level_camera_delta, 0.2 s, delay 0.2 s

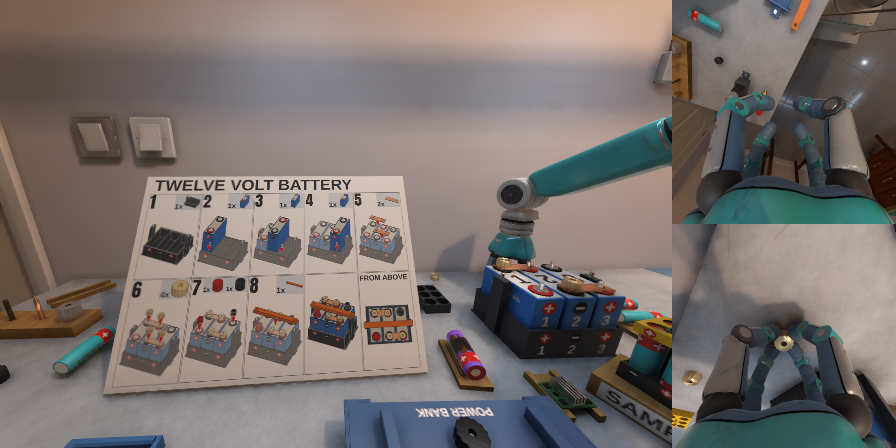R 395 269 474, 0 100 -1, -3 -1 -100, 16, tips 0 -15 122, 15 0 122, 0 15 122, -15 0 123. L -375 -3 58, 0 100 0, 95 0 -31, 31, tips 0 23 123, 23 0 123, 0 -22 123, -23 0 123. Base. Head -20 14. Camera 281, 0 25 97, 100 0 0

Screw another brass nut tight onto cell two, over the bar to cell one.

R499446499500488500485t500513493i481500489m500481489r520500489 L500500500500500500501t500500500i500500500m500500500r501500500 B500500500
